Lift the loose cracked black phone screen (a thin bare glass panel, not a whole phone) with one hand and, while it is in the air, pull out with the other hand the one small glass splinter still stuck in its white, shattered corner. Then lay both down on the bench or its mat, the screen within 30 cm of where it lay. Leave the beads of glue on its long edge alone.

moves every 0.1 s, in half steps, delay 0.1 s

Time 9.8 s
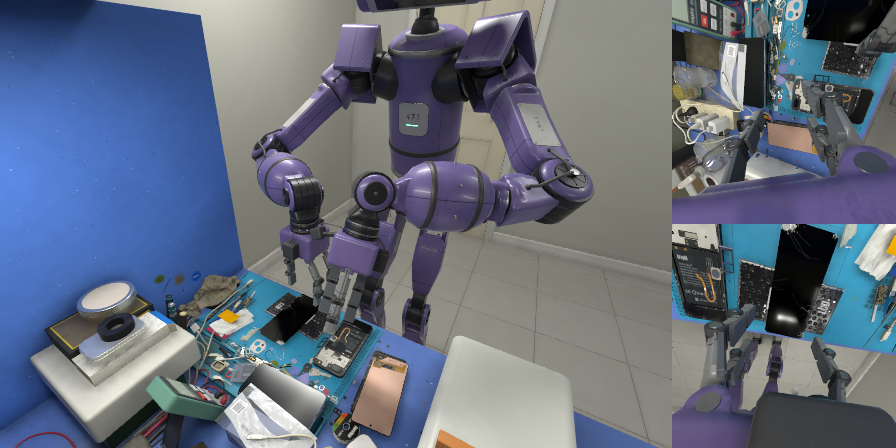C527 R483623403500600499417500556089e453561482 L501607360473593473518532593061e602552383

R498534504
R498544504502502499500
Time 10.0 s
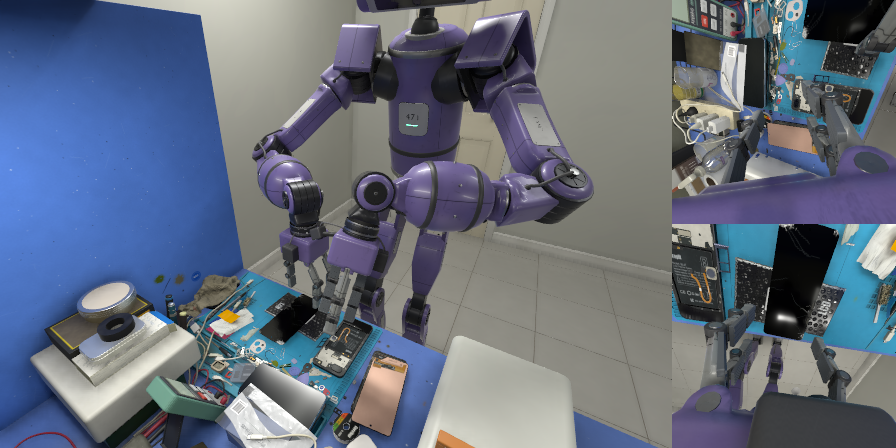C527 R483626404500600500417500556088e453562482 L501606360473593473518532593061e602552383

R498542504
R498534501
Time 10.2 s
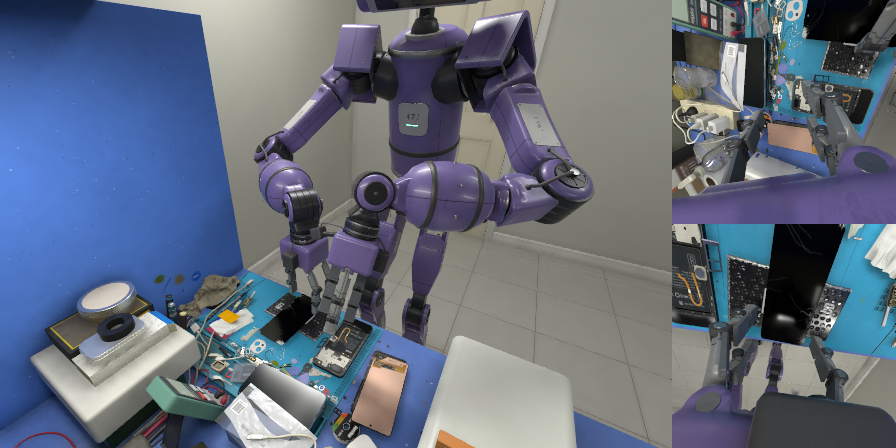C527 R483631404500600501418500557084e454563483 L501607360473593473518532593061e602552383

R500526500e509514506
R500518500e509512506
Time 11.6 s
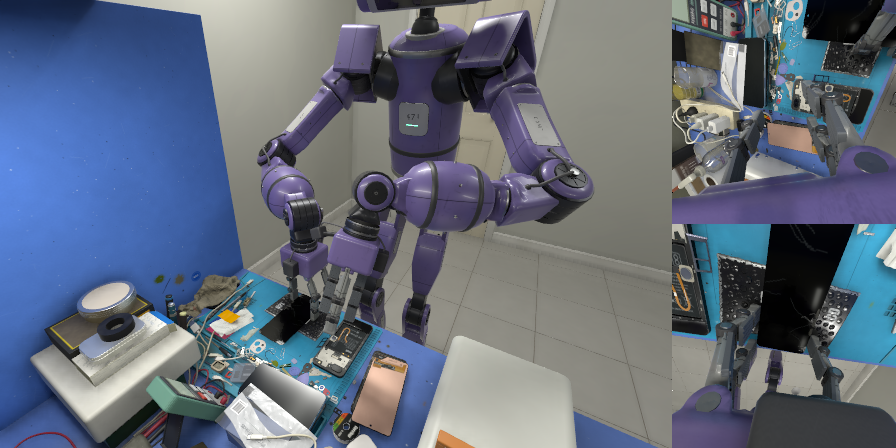C527 R483636404500600500418500557075e456565484 L501606360473593473518532593061e602552383

hold
hold
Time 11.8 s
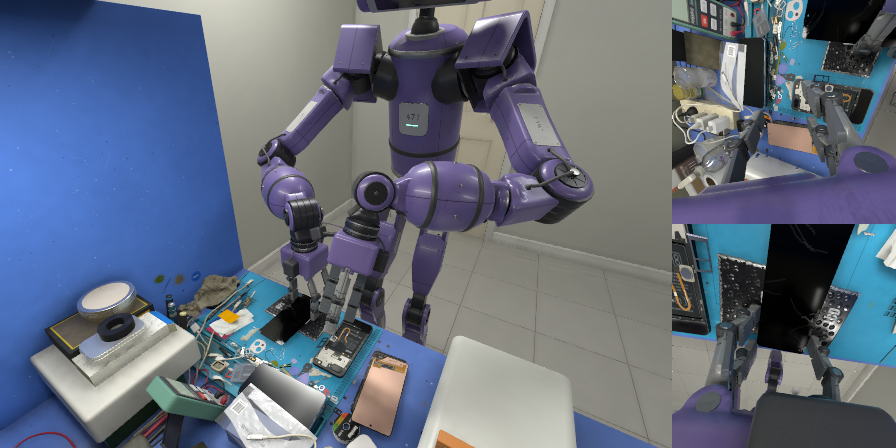C527 R483636404500600499418500557075e456565484 L501607360473593473518532593061e602552383

hold
hold
R500498500
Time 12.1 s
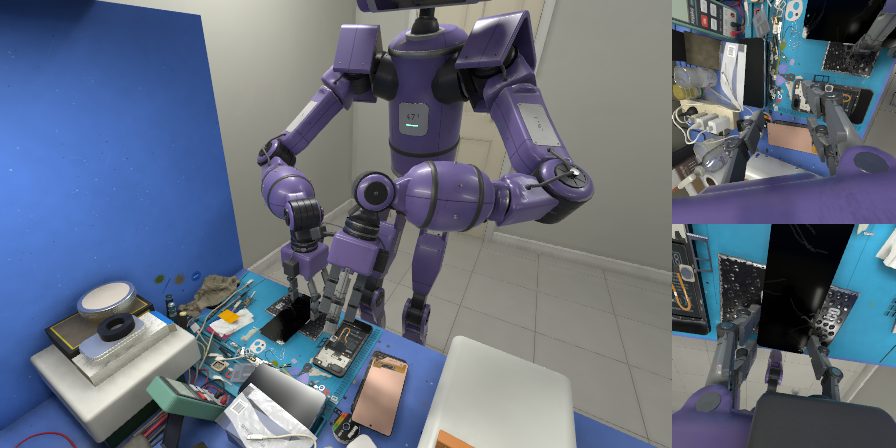C527 R483636404500600499418500557074e456565484 L501606360473593473518532593061e602552383

R500492500 L497500499
R499484503502498499500 L490502504504500495500
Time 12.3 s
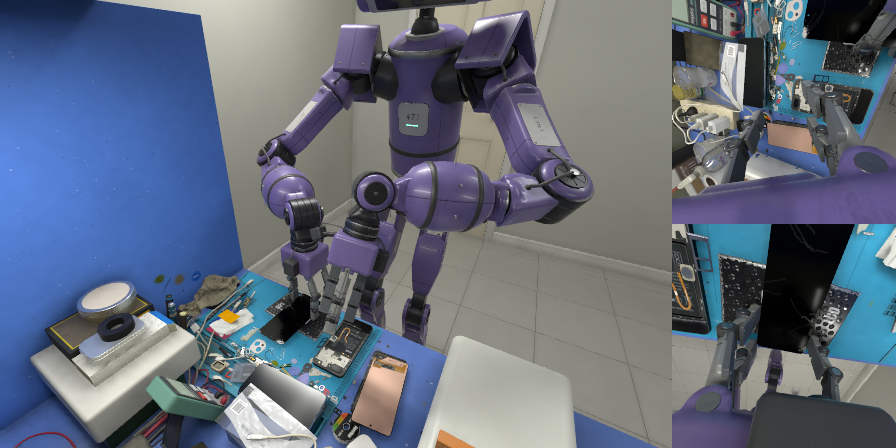C527 R483635404500600500418500557074e456565484 L501607360473593473518532593061e602552383

R499476506500494500500 L480504513509500492500
R495466508500490500500 L463510524513500487500
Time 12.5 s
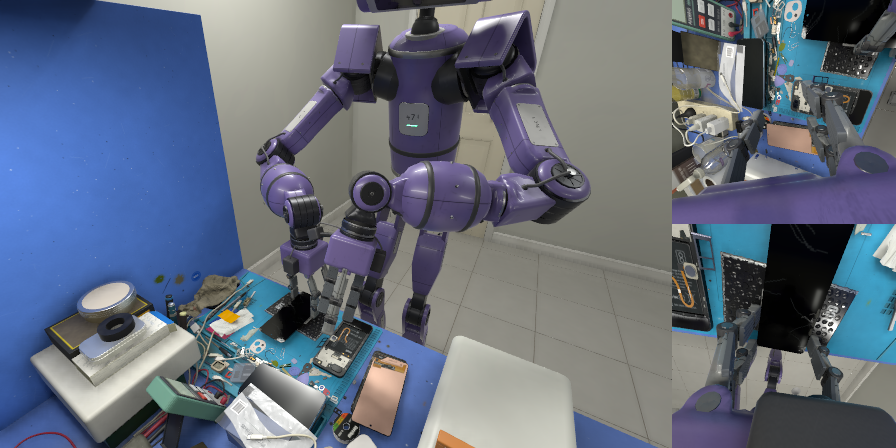C527 R483633405500600500417500556074e455565484 L499607361475594475519530594061e600552382

R493460511500486500500 L451514531519500481500
R492456514500484500500 L443516534521500477500
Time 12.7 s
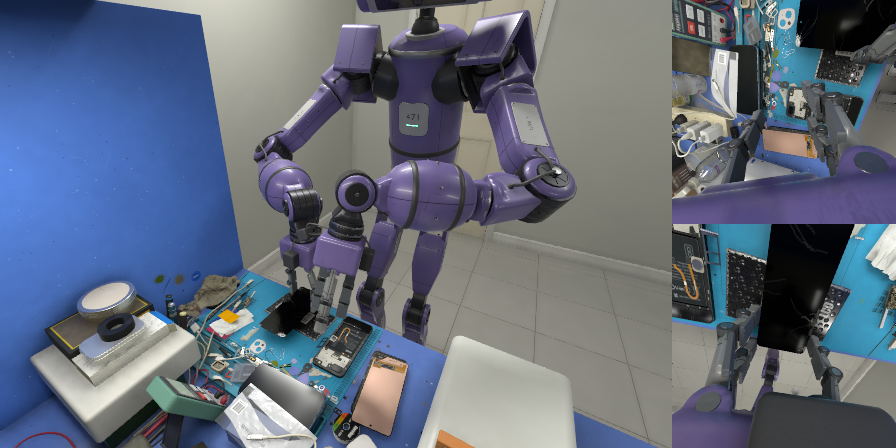C527 R482629405500600500415500552074e453563484 L495608364480596481520523595061e593552383

R492460514502484499500 L443518534521502477500
R495470510502488499500 L443522536519502481500
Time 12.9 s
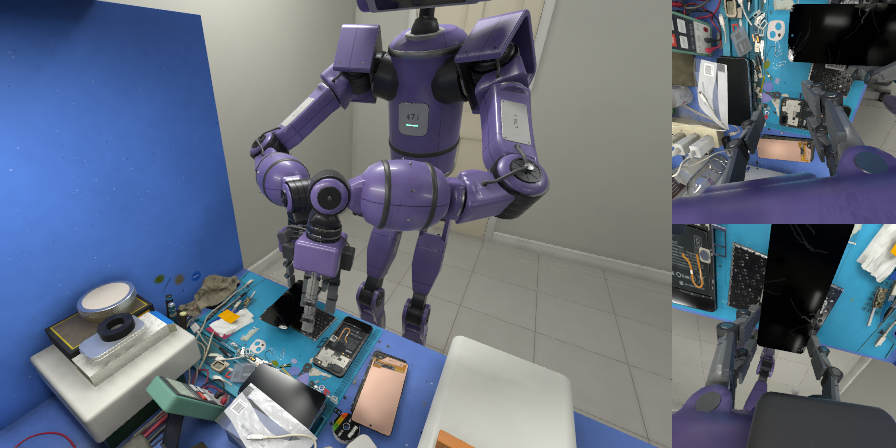C527 R481624407500600499411500546074e451560486 L488610367489599490522513597061e582550384

R497482507500494500500 L446528534515500486500
R499492503500496500500 L458526527509500492500
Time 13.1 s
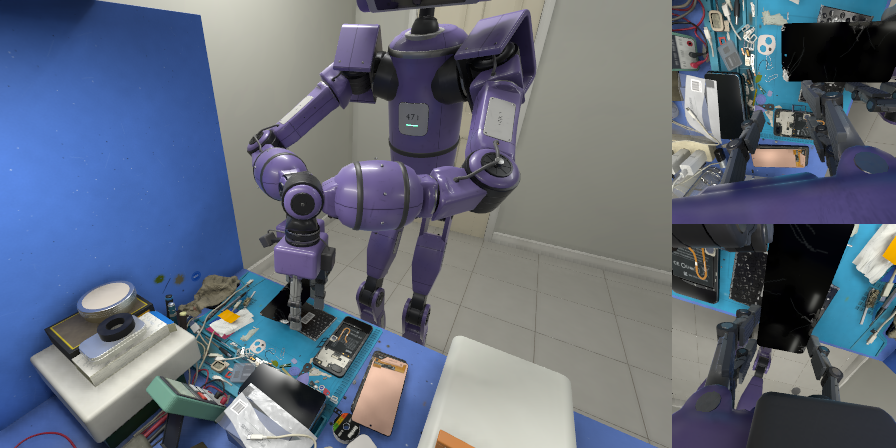C527 R481621408500600500410500543074e449558486 L482613371496600497524504597061e570548386

L472518515505500497500
L487508506502500499500
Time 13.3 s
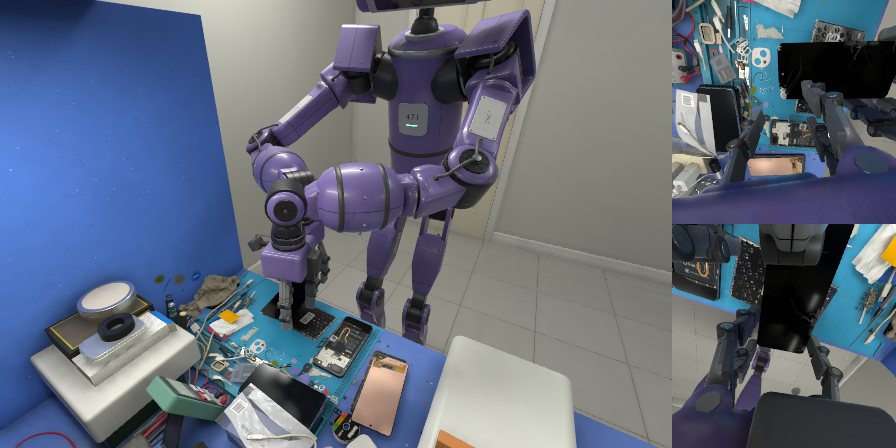C527 R481621408500600500409500541074e448558486 L478615374499600500523500597061e562548390

L498502501
hold
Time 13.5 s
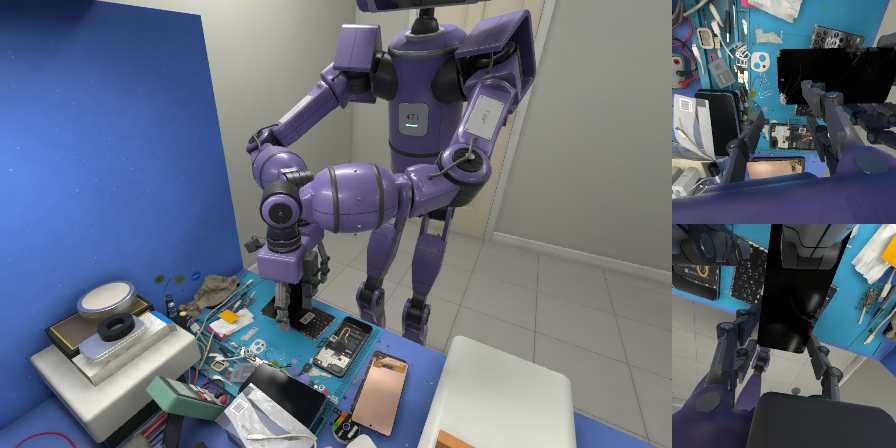C527 R481621408500600500409500542074e448558486 L477616374499600500523500597061e560547391

hold
L500504500502500499460
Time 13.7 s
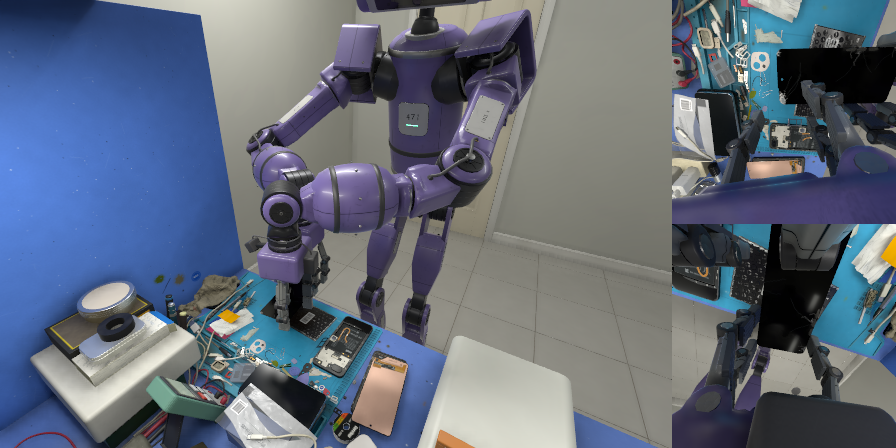C527 R481621408500600500409500542074e448558486 L477616374499600500524500597061e560547391

L501508497502500499460
L499508498502500499460
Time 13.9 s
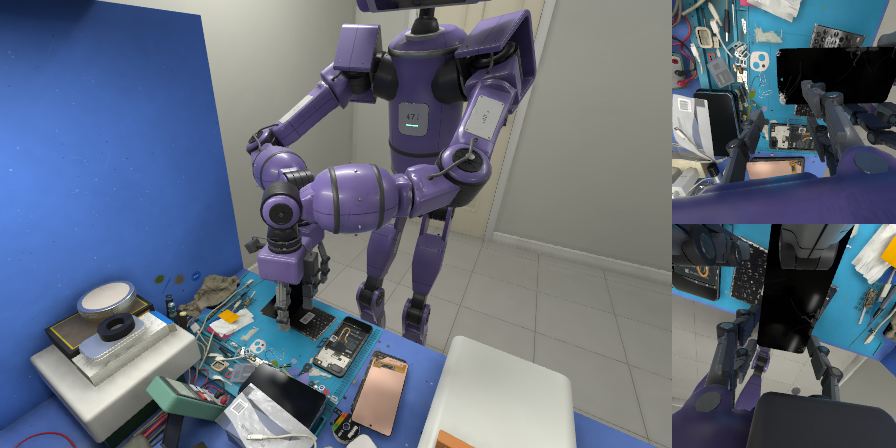C527 R481621408500600500409500542074e448558486 L477617374500600501523499597061e560547391

L500506500500500500460
L500502500501500502460
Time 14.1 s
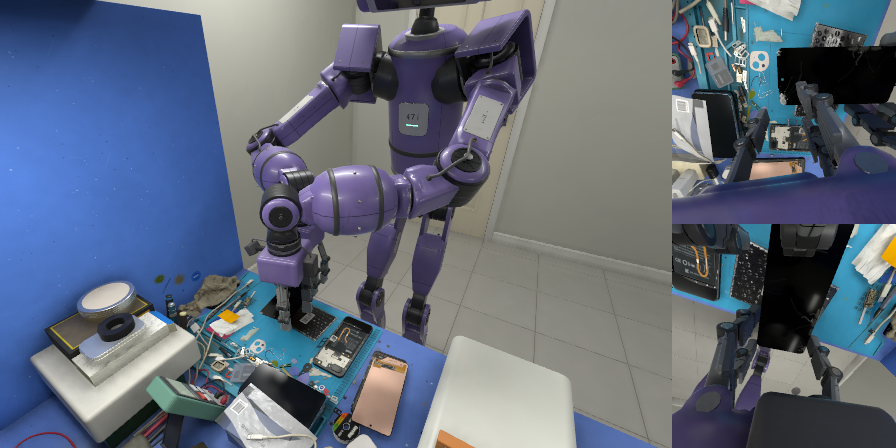C527 R481621408500600500409500542074e448558486 L477617374500600502523498597038e559547391

L502502499500500500471
L500502500
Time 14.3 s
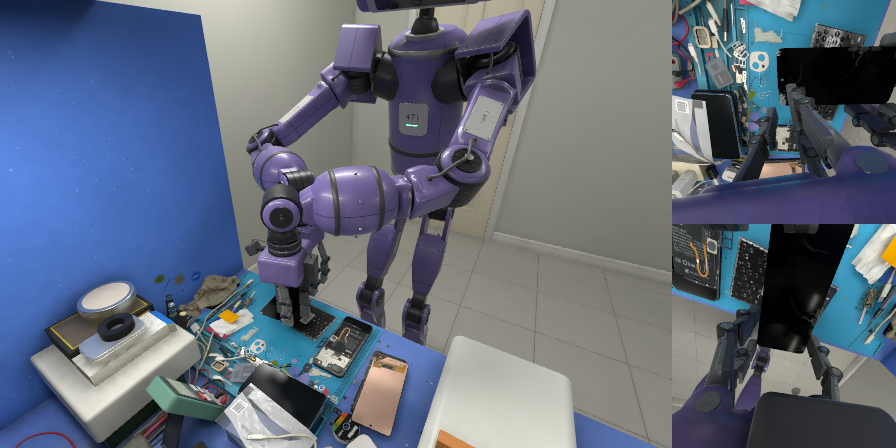C527 R481621408500600500409500542074e448558486 L477618374499600502523498597020e559548391

L498502501
L500504500
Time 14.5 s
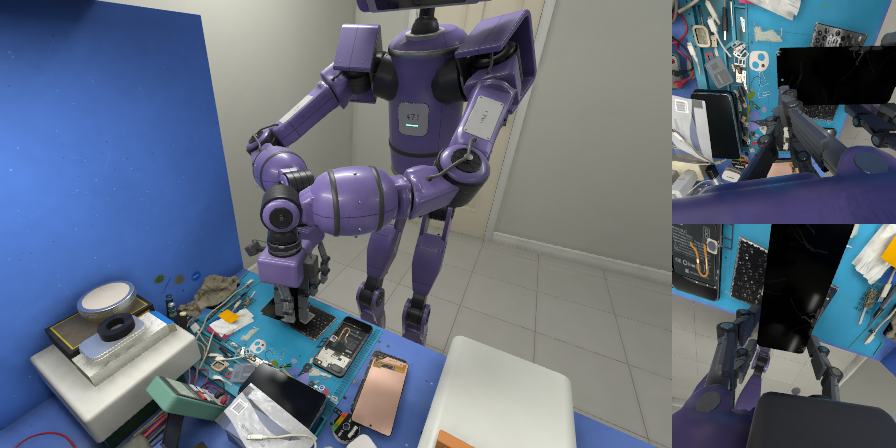C527 R481621408500600500409500542074e448558486 L477618374500600501523499597000e559548391

L500504500
L501506502
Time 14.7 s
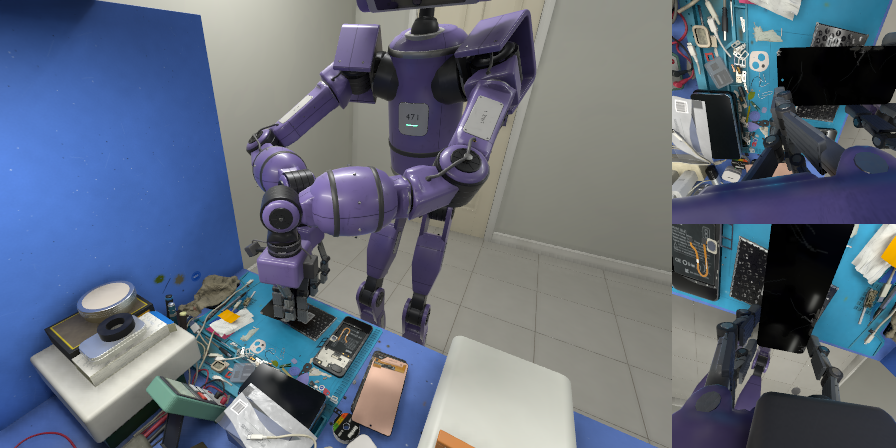C527 R481621408500600500409500542074e448558486 L477618374500600501523499597000e559548391

L500506500
hold
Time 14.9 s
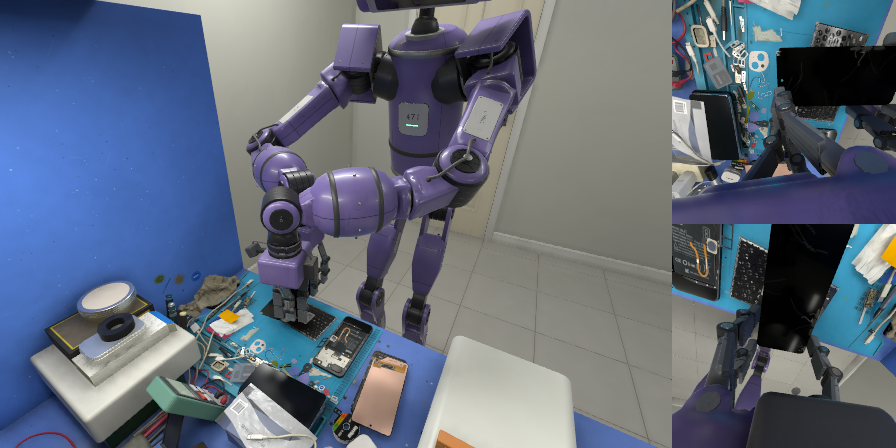C527 R481621408500600500409500542074e448558486 L477619374500600501524499597000e559548392

L500502500
L500502500
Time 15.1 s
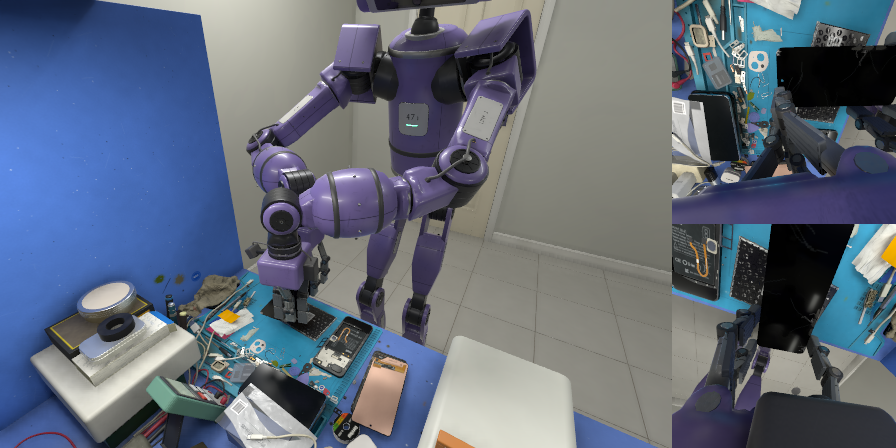C527 R481621408500600500409500542074e448558486 L477619374500600501524499597000e559548392

hold
hold
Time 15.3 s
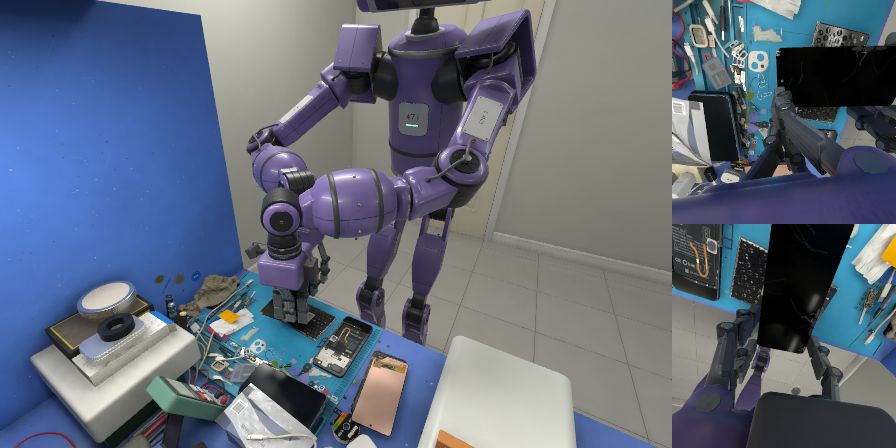C527 R481621408500600500409500542074e448558486 L477619374500600501524499597000e559548392

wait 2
L500504500
L500508500e502510506
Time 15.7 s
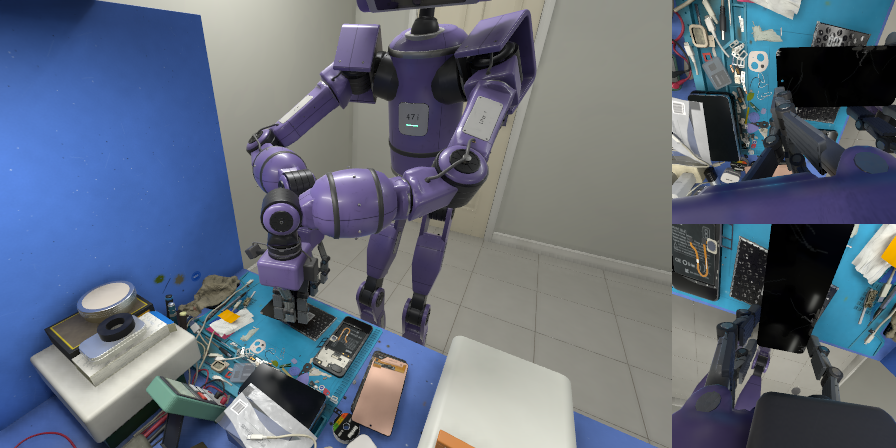C527 R481621408500600500409500542074e448558486 L477620374500600501524499597000e559548392

Le502510506
L501502502
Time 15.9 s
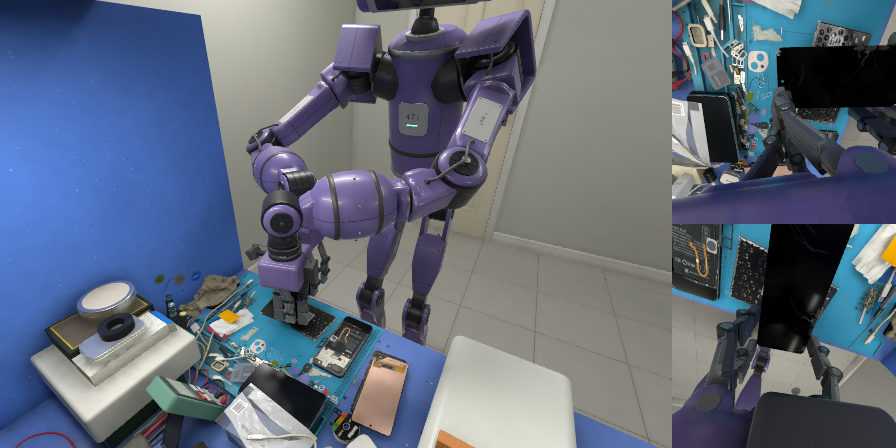C527 R481621408500600500409500542074e448558486 L477621374500600502523499597000e559549392

hold
hold
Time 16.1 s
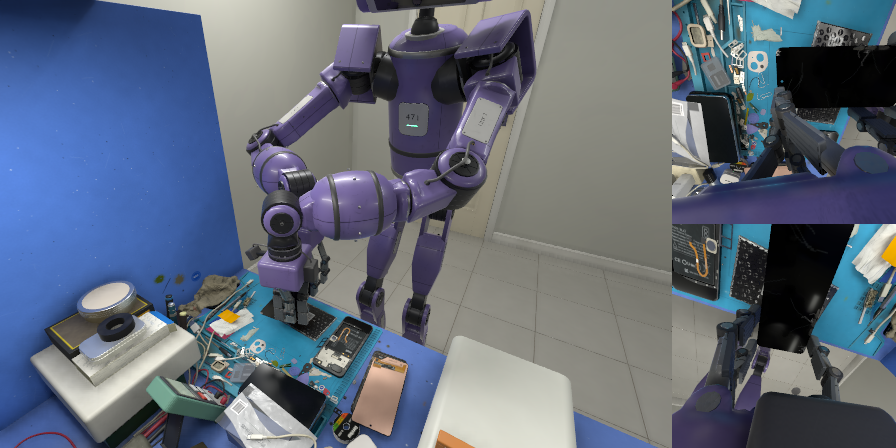C527 R481621408500600500409500542074e448558486 L477620374500600501524499597000e559549393

hold
hold
R500498500
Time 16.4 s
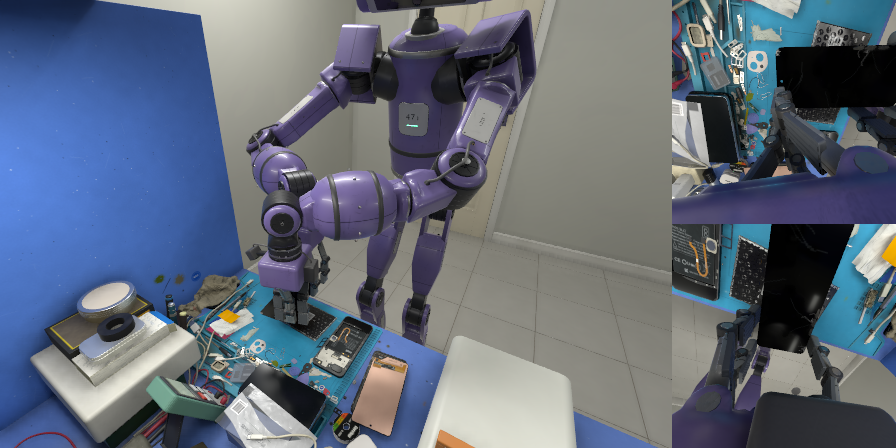C527 R481621408500600500409500542074e448558486 L477620374500600501523499597000e559550393

hold
L503502501
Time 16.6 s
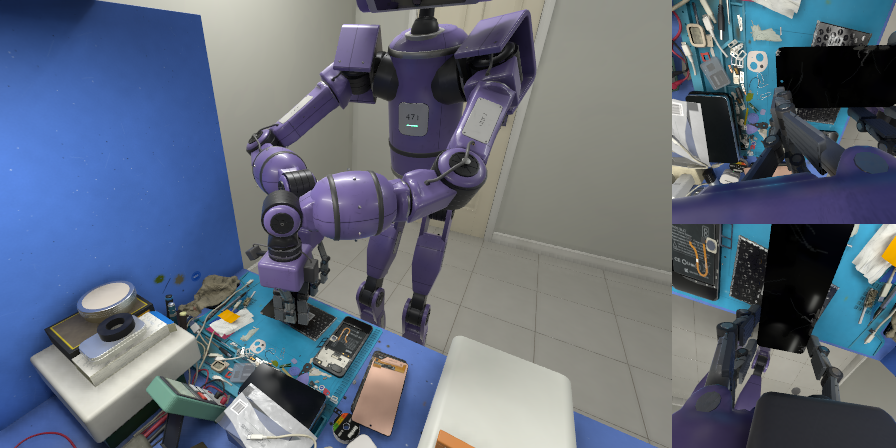C527 R481621408500600500409500542074e448558486 L477620374500600501524499597000e559550393

R500500500497500499500 L504502500
L504502500
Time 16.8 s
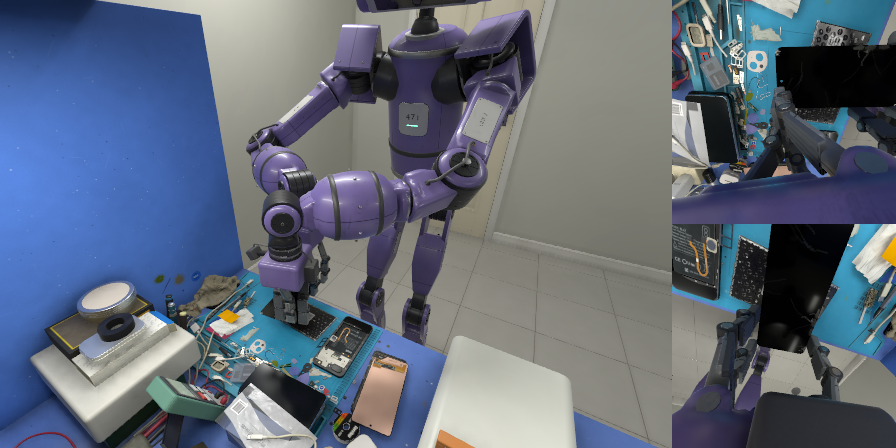C527 R481621408500600500409500541074e448558486 L477621374500600501524499597000e559550393

L504502500
L504502500
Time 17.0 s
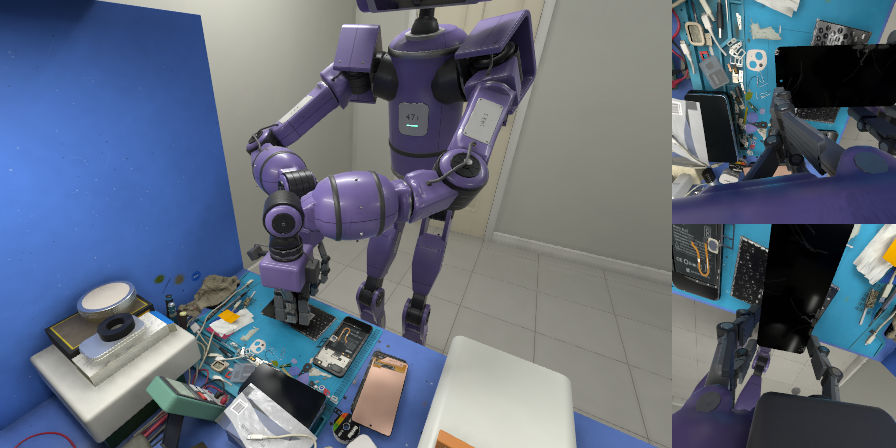C527 R481621408501600500409501541074e448558486 L478621374500600501524499597000e560550392

L504500500
hold
